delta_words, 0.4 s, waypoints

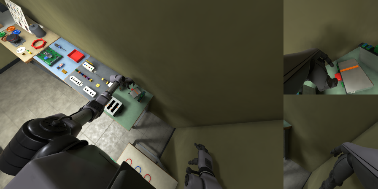R 326 689 -132, 0 100 0, 57 0 82, 96, tips 15 -12 123, 26 105 124, 5 106 125, -16 106 122, -40 102 103. L -110 889 434, 18 95 -25, -65 -7 -75, 21, tips 15 -22 124, 23 -71 125, 5 -43 74, -11 -40 66, -27 -38 59. Base. Camera 1809, 0 93 36, 100 0 0

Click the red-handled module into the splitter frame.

R right 0 L right 3 down 51 near 4 tipnear 1 ccw 1 close 1t500500500i500500500m500500500r500500500l499500500
